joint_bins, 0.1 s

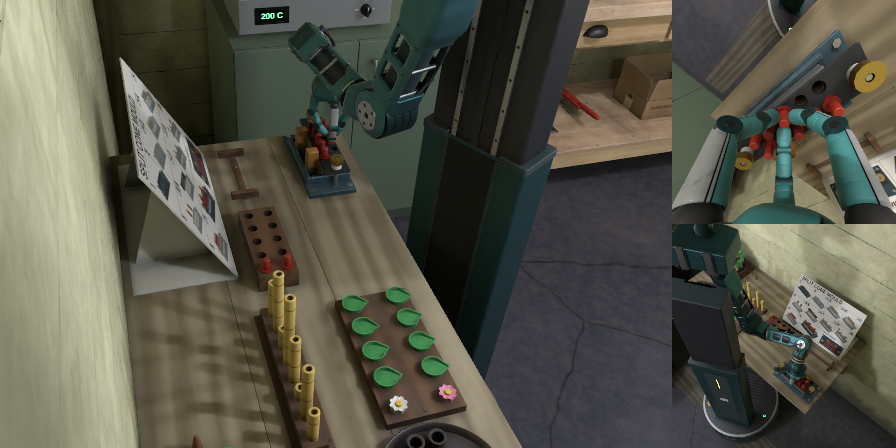R joints 101 14 87 -40 -97 -98, -55 -361 907, 0 0 -100, 99 -17 0, 14, tips 0 -15 152, 13 8 153, -13 7 153. Torso joints 811. Base. Camera 910 544 1741, -57 -51 -64, -70 71 6

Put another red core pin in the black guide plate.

128 128 128 128 128 128 30 128 128 128 128 128 128 128 128 128 128 128 128 128
